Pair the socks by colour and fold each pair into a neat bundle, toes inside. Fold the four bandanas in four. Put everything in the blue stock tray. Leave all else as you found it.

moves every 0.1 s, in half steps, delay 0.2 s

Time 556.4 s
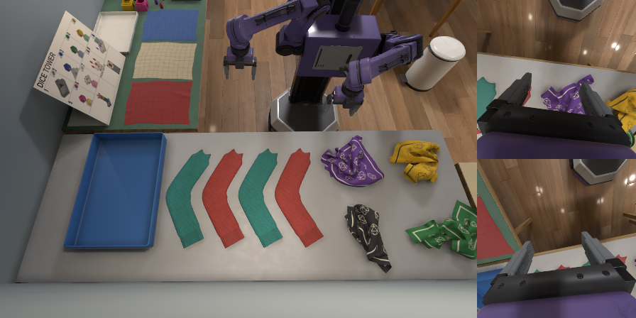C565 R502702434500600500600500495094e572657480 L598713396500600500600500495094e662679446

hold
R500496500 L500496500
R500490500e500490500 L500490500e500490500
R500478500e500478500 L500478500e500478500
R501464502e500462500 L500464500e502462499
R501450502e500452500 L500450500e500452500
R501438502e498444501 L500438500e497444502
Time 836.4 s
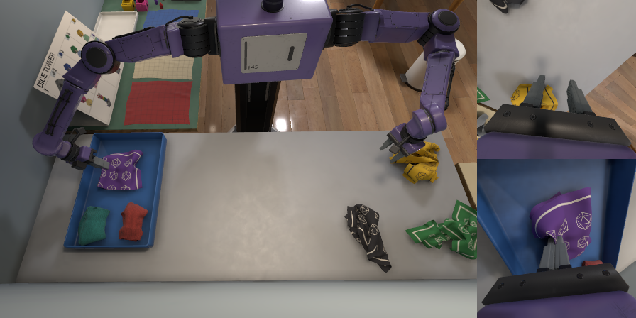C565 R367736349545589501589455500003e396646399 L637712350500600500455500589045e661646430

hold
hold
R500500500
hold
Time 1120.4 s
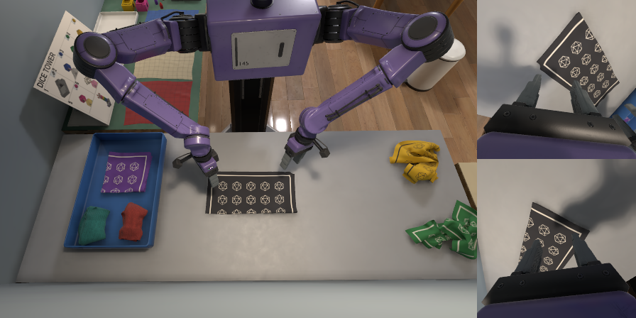C565 R475724330509597480442522578063e413620374 L547724346481594473416470454064e610610379

R531498457525468507500 L462500497510522483500
R537500452523468506505 L458500495511520485505
R546502451523466506500 L455502492511520485500
R552504449524466503505 L452504490510520486505
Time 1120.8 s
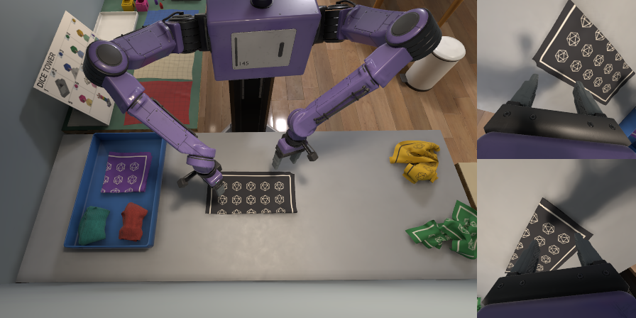C565 R479723322506600495428508568074e422623367 L541723346488597480408482465075e600609376

R558504450524466503500 L450504488510520486500
R563504451523466501504 L449504487511520488504
R566506454519466499500 L448504488509520489500
R568506460516466499500 L448506488509520492500
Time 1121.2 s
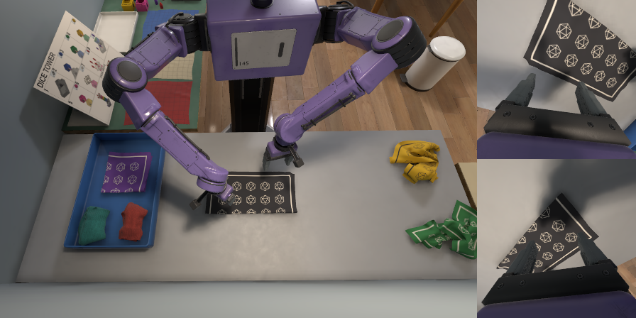C565 R487724314503599510416497554083e435629359 L533724344495599487404491474084e592612372

R565508467512466496500 L448508488507520493500
R563508476509464496500 L449510489505520494500
R560514485505464494500 L452512490502520496500
R557518495503464493500 L454518493501520497500
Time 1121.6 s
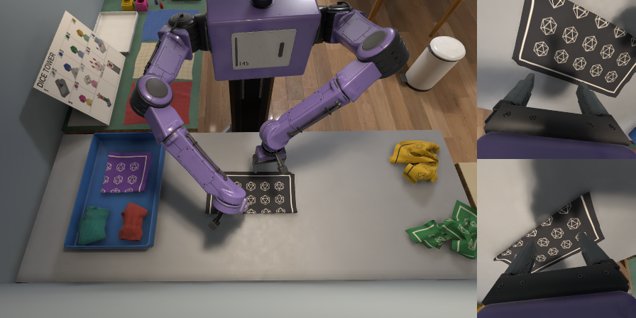C565 R498725307501598521407494536083e449638354 L525725342499600492401498485083e584616369

R553528502500466493500 L455528495500520500500
R549536507499466491500e533538499 L458536495500518500500e475526493
R540538511498472494500e524536500 L466536497500516500500e463530492
R531532510498478494500 L473530497499512498500
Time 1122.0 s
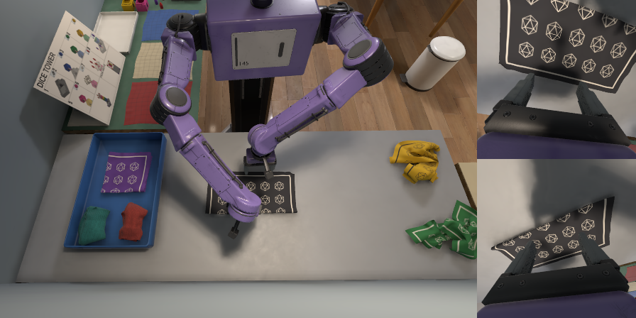C565 R507728306500597523401497516083e458644353 L517728341500600493400500496083e578621367

R520520508499486496500 L484520499
hold
L497502499
hold
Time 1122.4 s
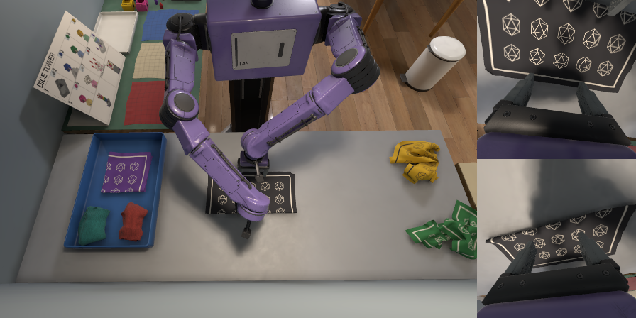C565 R512733308501597523400500504083e460648354 L513733340500600493400500503083e573624367

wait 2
R498506501 L500506500
R500512500 L501514502
R500524500 L501526502
R501532502 L499534503
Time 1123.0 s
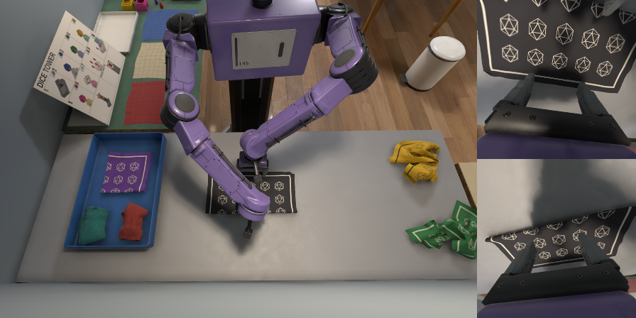C565 R512734308501597523400500503083e460648354 L513734340500600493400500503083e573625366

R501538502500498500500 L501540502500498500500
R501540502 L499542503
R501542502 L499542503
R501540502498498501500 L499540503
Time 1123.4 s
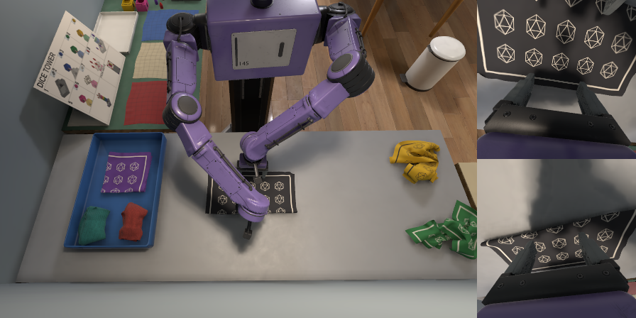C565 R512739308501597523400500503083e462652354 L513739341500600493400500502083e572629366

R501530502 L501530502500498500500
R501520502 L501520502
R500512500 L501512502
R500510500 L500510500
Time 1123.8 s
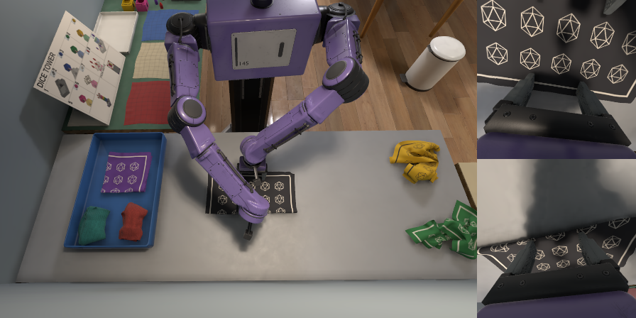C565 R512745308500597522400500502083e464655354 L513745341500600493400500502083e570633365

hold
R500504500
hold
hold
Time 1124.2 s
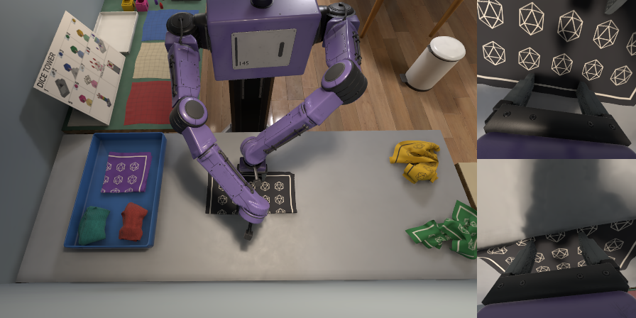C565 R512746308500598522400500502083e465656355 L513746341500600493400500501083e570634365

R500504500500500500493 L500504500500500500493
hold
hold
hold
R500504500502500499493 L500506500500500500492
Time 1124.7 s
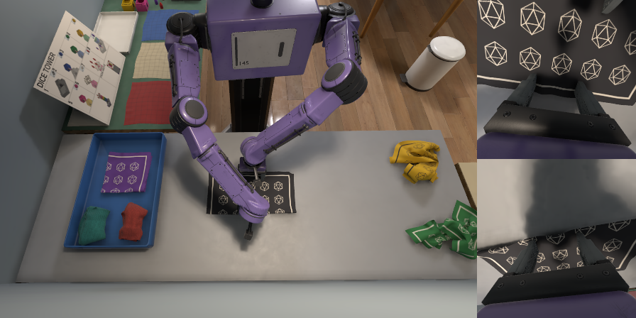C565 R512746308500598522400500502076e465656355 L513746341500600493400500501077e570634365

hold
R500504500502500499492 L500506500500500500492
hold
hold
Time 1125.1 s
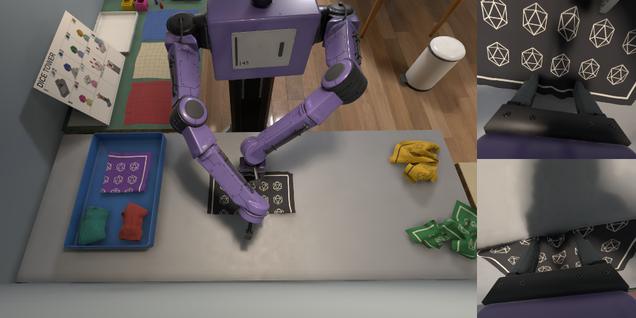C565 R512746308500598522400500502061e465656355 L513746341500600493400500501061e570634365

R500504500500500500492 L500504500500500500492
hold
hold
hold
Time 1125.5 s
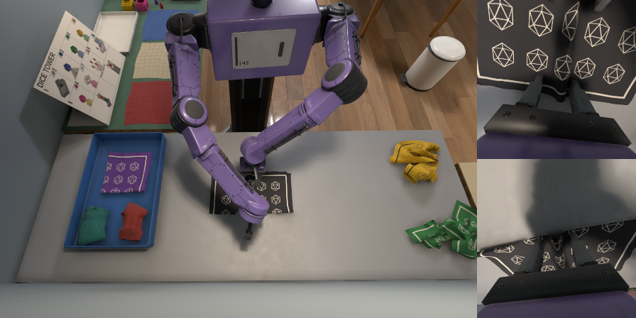C565 R512746308500598522400500501053e465656355 L513746341500600493400500501053e570634365

R500504500500500500492 L500506500500500500493
hold
R500504500500500500492 L500506500500500500492
hold
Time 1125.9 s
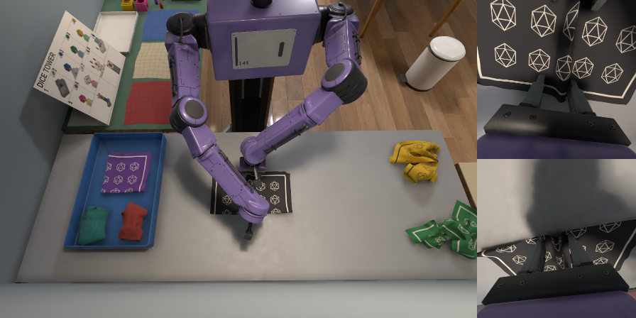C565 R512746308500598522400500501046e464656355 L513746341500600493400500501046e570634365

R500504500502500499492 L500504500500500500492
hold
R500504500503500501493 L500506500500500500492
hold
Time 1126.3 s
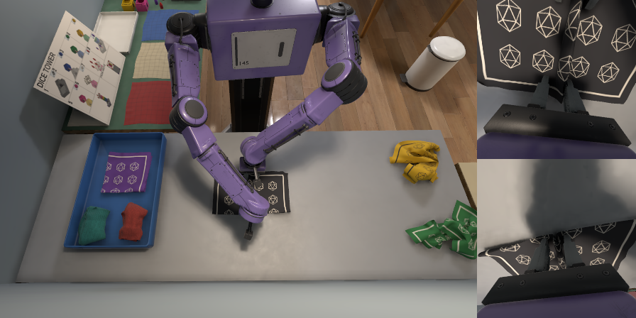C565 R512746308500598522400500501030e464656355 L513746341500600493400500501031e570634365

hold
R500504500500500500500
hold
R500504500500500500492 L502506499502500499491
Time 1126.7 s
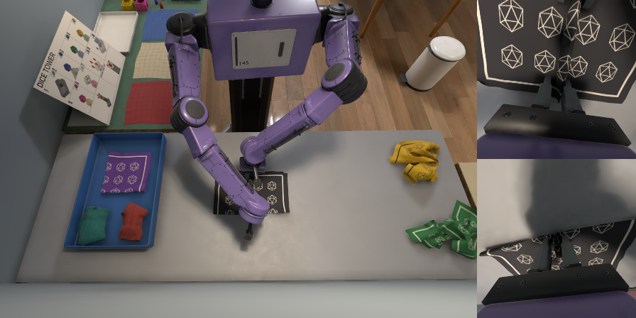C565 R512746308500597523400500501023e465656355 L513746341500600493400500501023e570634365

hold
hold
L503504501500500500500
hold
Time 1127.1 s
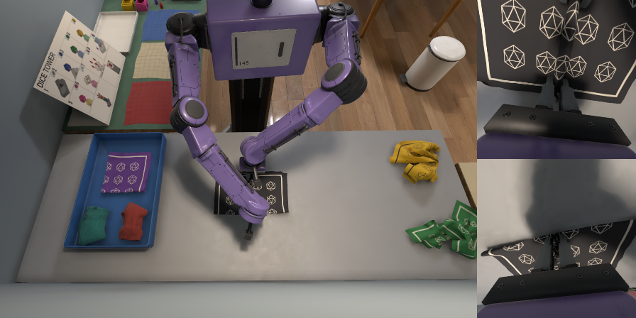C565 R512746308500598522400500501015e465656355 L513746341500600493400500501015e570634365

R500504500500500500493 L502506499500500500494
hold
hold
hold
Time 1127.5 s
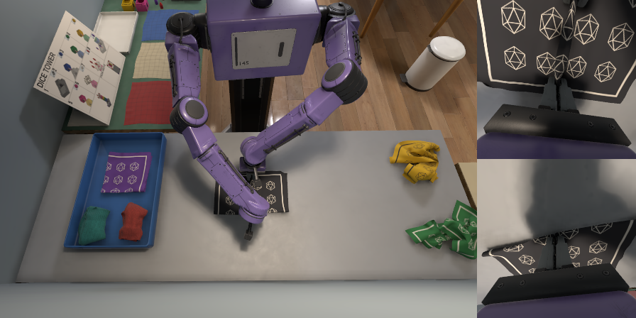C565 R512746308500598522400500501008e465656355 L513746341500600493400500501010e570634365

R500504500502500499495 L500506500500500500495
L500506500500500500495
hold
hold
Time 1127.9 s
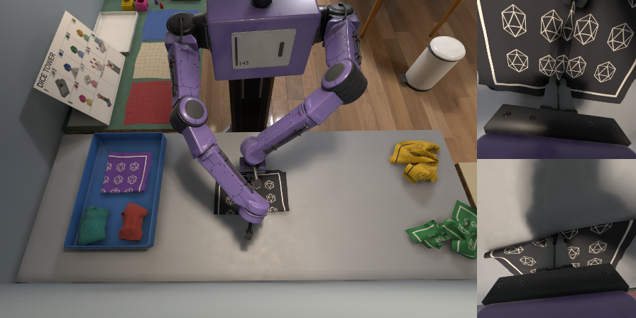C565 R512746308500598522400500501006e465656355 L513746341500600493400500501006e570634365

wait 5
R501492502 L503492501
R501478502500500500500 L503478501497500499500
R500456500498500501500 L501456502
R500438500 L498438501494500499500
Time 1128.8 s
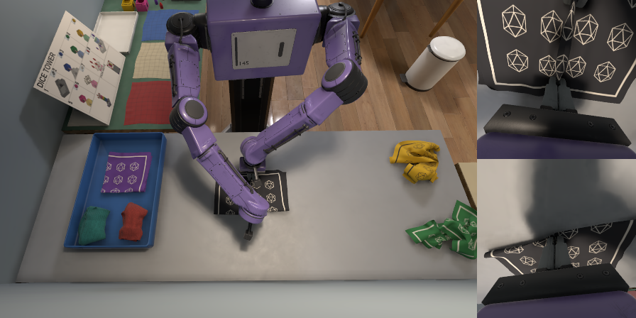C565 R512745309501597522400500501006e464655354 L513746341500600493400500501006e571633365

R498424501 L499424503493500500500e510438515
R499418503497500499500 L500418500493500500500e513434518
R498414501 L500414500493500500500
R500412500497502499500 L502412499494500499500
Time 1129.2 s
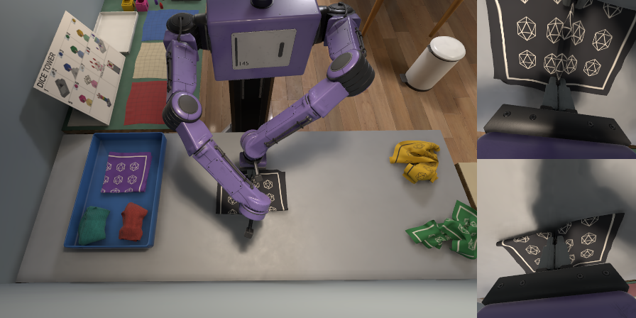C565 R512734308500598521400500501006e460647354 L513734341499599489400500501006e572624367

R499412498e478450503 L501412502493502500500
R500412500498502501500e479454505 L503412501493502500500
R500412500498504501500 L503412501493504500500
R500412500497504499500 L503412498494504499500
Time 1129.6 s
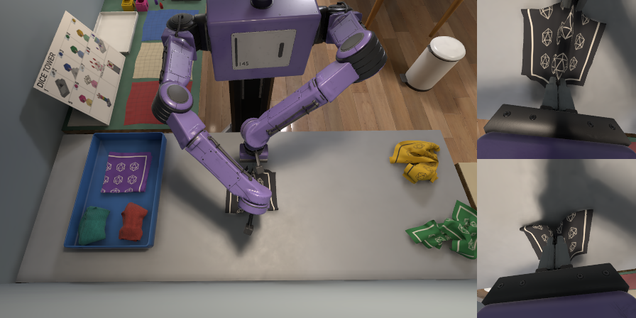C565 R512720308501598519400500502006e456638354 L513720341499599485400499502006e576613371

R499412498496504501500 L504412499494506499500
R499412498497506499500 L506412498494506499500
R499416498497506502500 L506416498493506500500
R499422498498506501500 L506422498493506500500
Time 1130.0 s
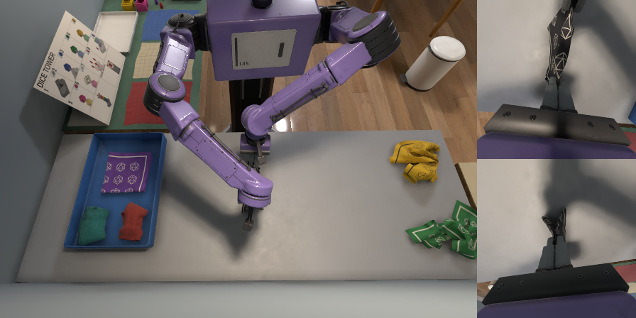C565 R512706308501599517400500505006e453629355 L514706341499598481400500505006e580605375

R499434498498506501500 L504436499
R499448498 L504450499497504499500
R499468498 L502470499e505482514
L502484499
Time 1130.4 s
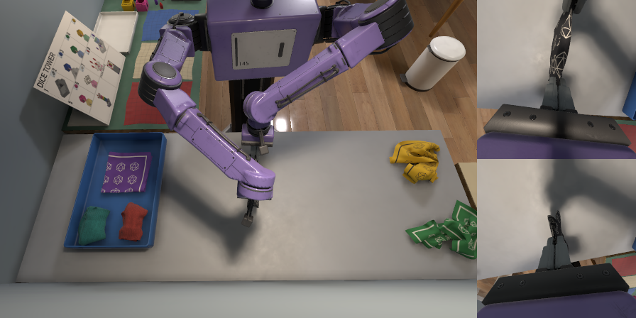C565 R512694308501599516400500508006e453623357 L515694341498597478400500508006e584600379

hold
hold
hold
hold
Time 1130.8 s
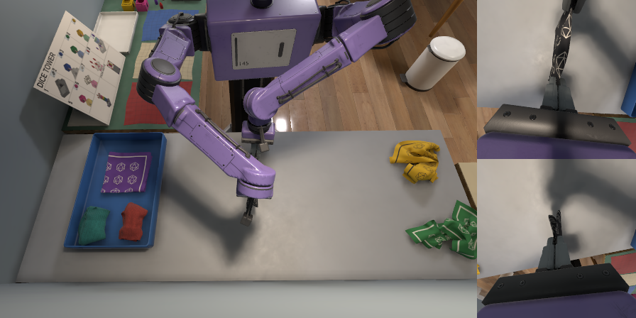C565 R512692308501599516400500508006e453622357 L515692341498598478400500508006e584598380

hold
hold
hold
hold
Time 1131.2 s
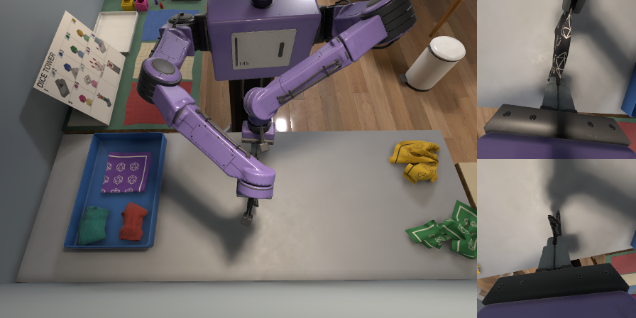C565 R512692308501599516400500508006e453622357 L515692341498597478400500508006e584598380

hold
hold
hold
hold
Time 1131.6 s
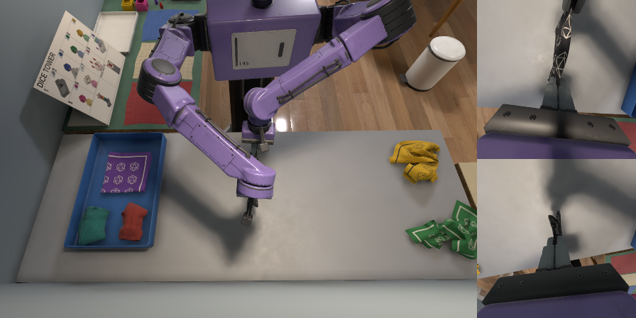C565 R512692308501599516400500508006e453622357 L515692340498598478400500508006e584598380

hold
hold
hold
hold
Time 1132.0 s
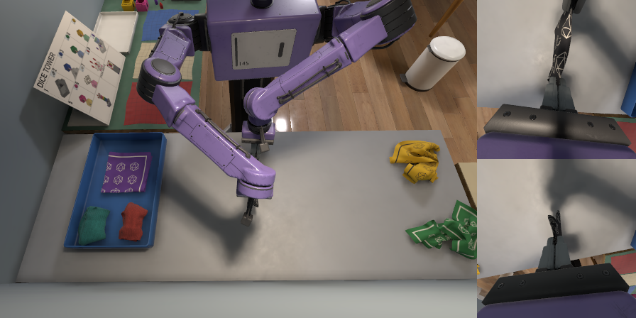C565 R512692308501599516400500508006e453622357 L515692340498598478400500508006e584598380

hold
hold
hold
hold
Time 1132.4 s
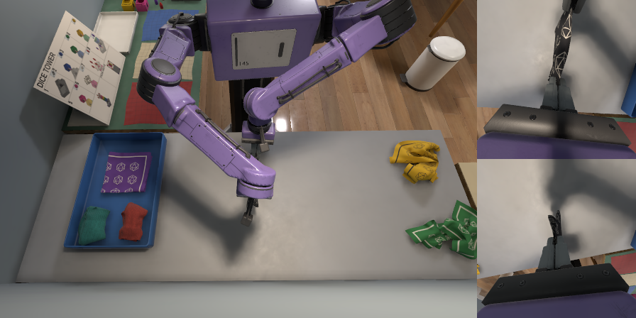C565 R512692308501599516400500508006e453622357 L515692341498598478400500508006e584598380

hold
hold
hold
hold
hold
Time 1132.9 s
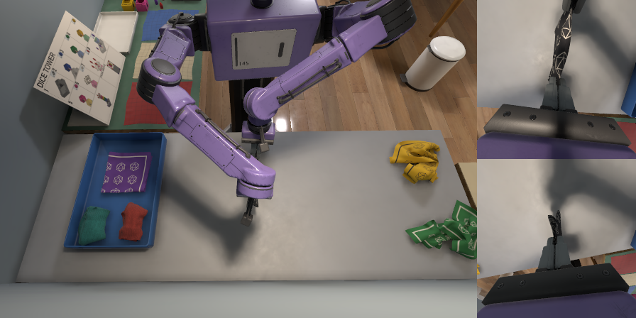C565 R512692308501599516400500508006e453622357 L515692340498597478400500508006e584598380

hold
hold
hold
hold
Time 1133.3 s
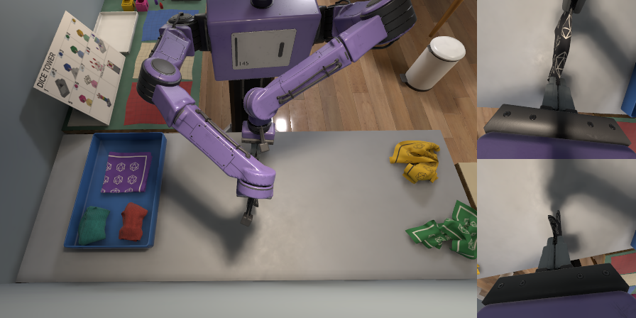C565 R512692308501599516400500508006e453622357 L515692340498598478400500508006e584598380

hold
B501500497
B503500489
B506500476
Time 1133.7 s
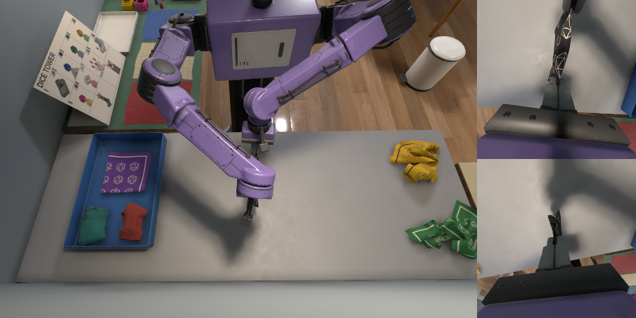C565 R512692308501599516400500508006e453622357 L515692341498598478400500508006e584598380

R497500499 B510500463
B513499451
R494500499499502498500 L494502499 B516499441
B519499433
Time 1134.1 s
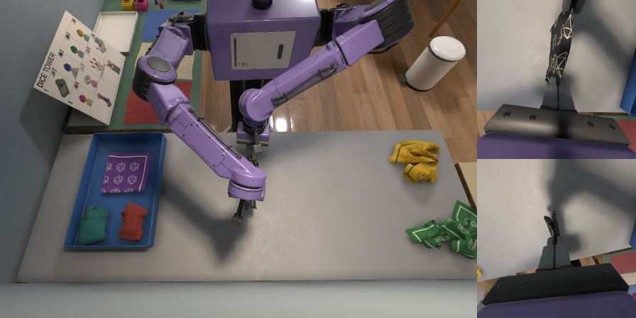C565 R502692306502599516401500515006e445622360 L507692338496597478401500516006e578598371

B521499427
R497500499 B522498421
B523498416
B523498415
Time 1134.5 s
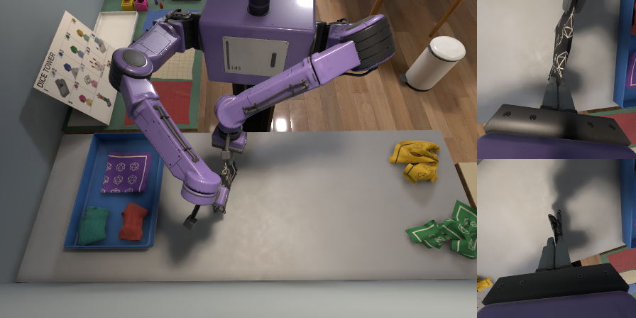C565 R475692304506599514406500534006e428622369 L486692335492598479406500534006e561598352

B523498416
B523498418
B522498422
B520498428
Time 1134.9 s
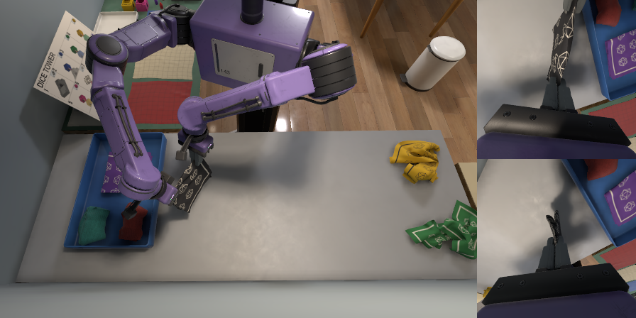C565 R441692309509599513417500556006e411622383 L459692336488598482417500555006e536598336

B518499436
L501498502 B516499445
R503498501 B513499455
R504498499501500502500 B509499465
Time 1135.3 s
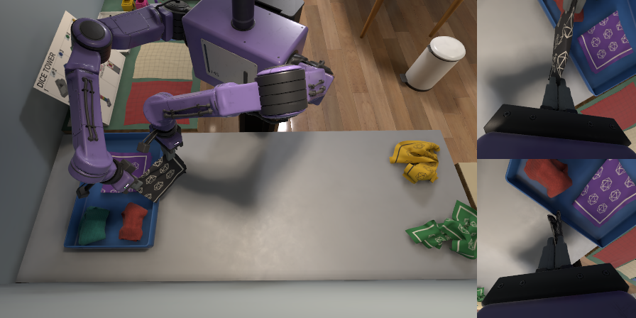C565 R415692318511599511429501571006e400622396 L438692342484598484429500570006e515598327

B506500479
L504498499 B503500491
R504498499 L506498498
hold
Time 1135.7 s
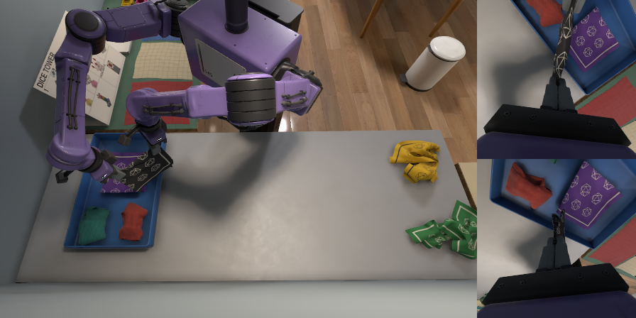C565 R404692324512599510436500577005e398622401 L429692345483598486435500576006e507598324

R502500499
hold
hold
hold
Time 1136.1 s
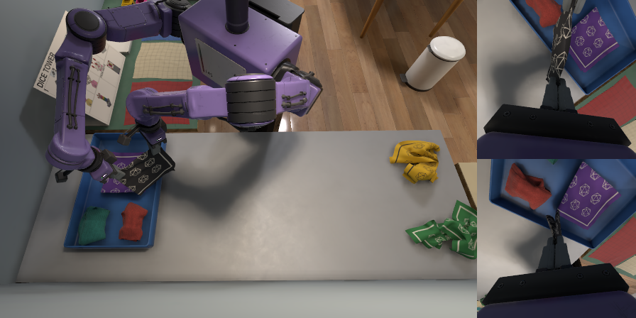C565 R405692324512599510436500577005e398622401 L430692345483597486435500576006e507598324

hold
hold
hold
hold
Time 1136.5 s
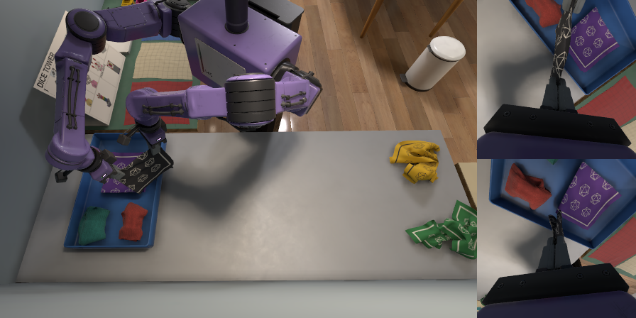C565 R405692324512599510436500577005e398622401 L430692345483597486435500576006e507598324

hold
hold
R492496510500504500500 L495496506498504501500
R482494520500508500500 L486494512498506501500
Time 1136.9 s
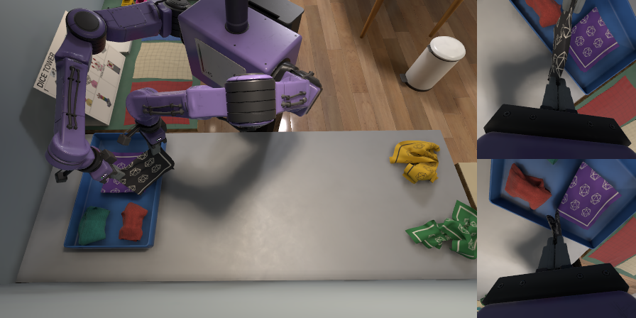C565 R405692324512599510436500577005e398622401 L430692345483598486435500576006e507598324

R468490534498512501500 L476490522498512504500
R459488546498516501500 L468488532498516504500
R450486554498518501500 L461486539497520507500
R447486561499520503500 L459486543497520507500
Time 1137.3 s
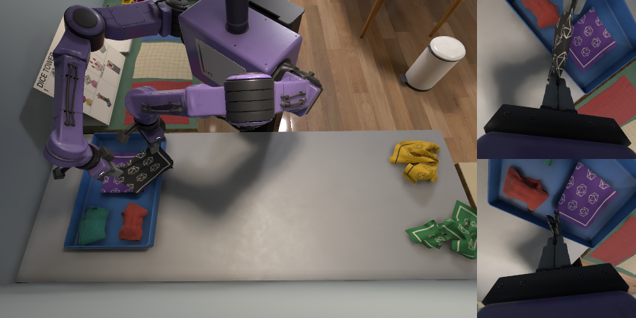C565 R402691327512599509439500579005e395620406 L428691347481597486439500579006e505598325

R445486565499522503500 L460486545496522508500
R446488566501522502500 L460488545496522508500
R450488569500522500500e471492571 L461490546496522508500
R451490570500520500500 L463492548497520509500
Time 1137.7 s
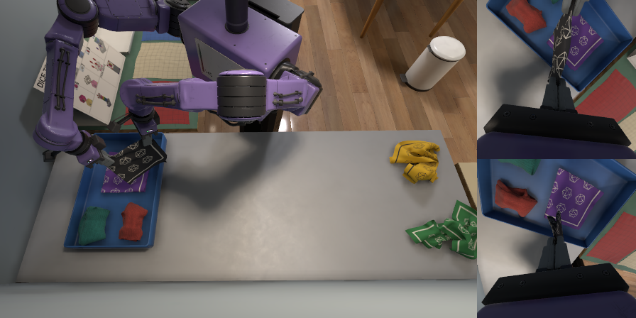C565 R393689337511599507448500586005e390616417 L421689354476596486448500586006e501599329

R454494571498520501500 L464494549495520511500
R456494570499520503500 L467494550495520511500
R460498572501522502500 L468496552495522511500
R462498572501522502500 L470496552495522511500e478500532
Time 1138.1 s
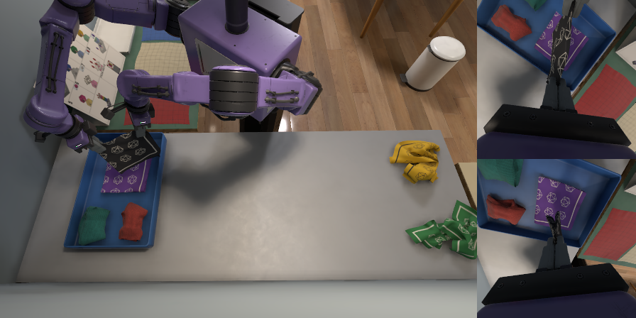C565 R385688348512599505459501591005e386615429 L415688361470594487459500591006e498600333

R462500575501520502500 L469498553495520511500
R463502579501520502500 L469500558494520512500
R462502585499520503500 L468504563495520513500
R462504589499520503500e492520593 L471504567496520515500
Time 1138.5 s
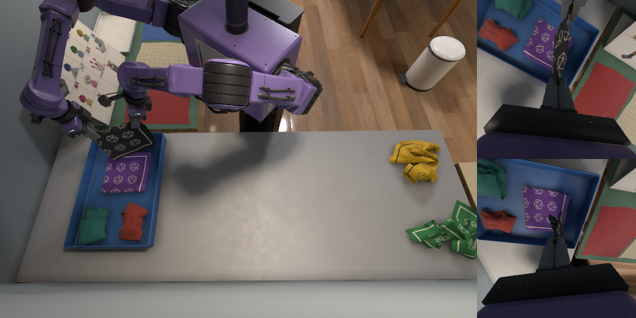C565 R379687360511599503470500595005e384615441 L410687370463592488470500595006e494600338

R465506590499520503500 L472506568497520517500
R467508589501520502500 L473508567499520516500e477514523
R470510584501520502500 L476510563497520514500e476524512
R474510579501520502500 L479512558499520513500e476534500
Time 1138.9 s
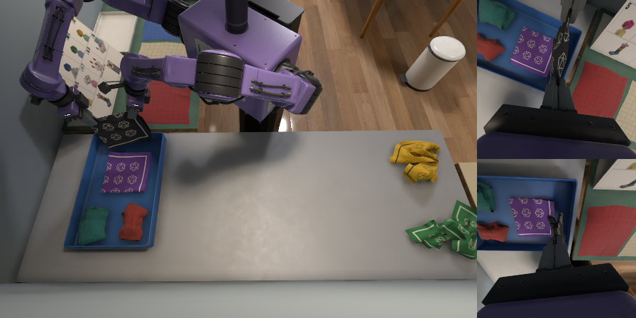C565 R373688374510599501481501598005e383619457 L405688381455589490481501598006e490601343

R481514571501518502500 L485514552501518512500e478536493
R487520565502516503500 L490518546502516510500e481530494
R492538555507514503500 L496536539504516509500e481532494
R494556548508514502500 L499556530507516507500
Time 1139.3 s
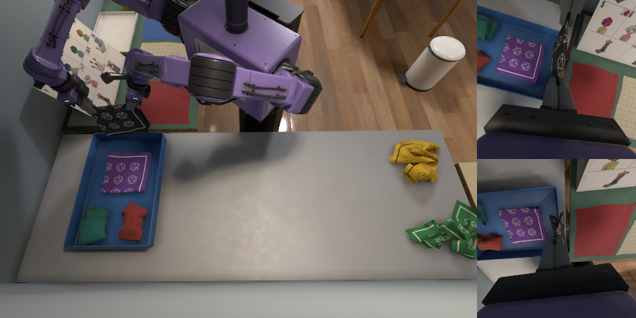C565 R369690387510600500492501600005e384625469 L401690390448585495491500600006e486607343

R497568531513510501500 L503570518511514505500e481552476
R498570511513508501500 L501572502513510501500e485562461
R497562482513504501500 L501564477513508498500
R496554456513502501500 L501556453513506494500
